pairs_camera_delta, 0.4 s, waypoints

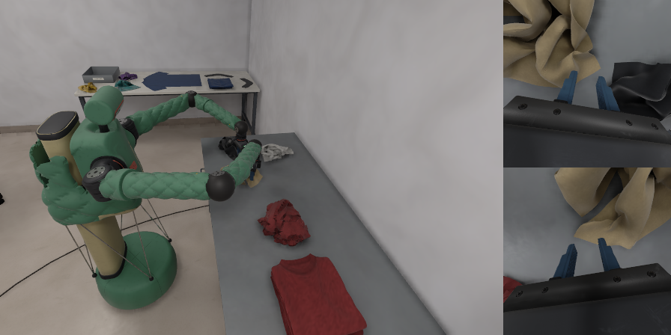R 4 53 1536, -6 80 59, 16 -58 80, 38. L -77 -82 1717, -6 81 58, -46 -54 70, 34. Base. Camera 1814, 5 -81 -58

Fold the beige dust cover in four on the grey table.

R: position x=-1 y=+49 z=+39 rotation rx=-0.5 ry=+3.2 rz=+2.5 | L: position x=-4 y=+50 z=+37 rotation rx=+0.0 ry=+0.0 rz=+0.0 | base forward=+0 left=+0 turn_left=+0.0
